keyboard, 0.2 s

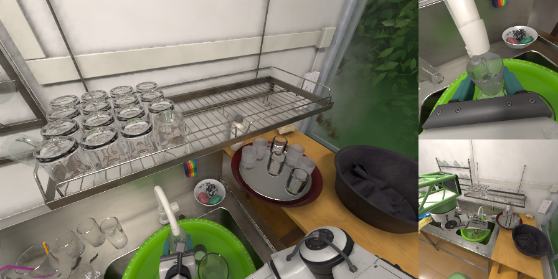R -101 631 259, -16 49 86, 98 0 18, 60. Base. Head -15 38. Camera 1014, 0 62 79, 100 0 0

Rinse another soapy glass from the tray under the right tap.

> x10
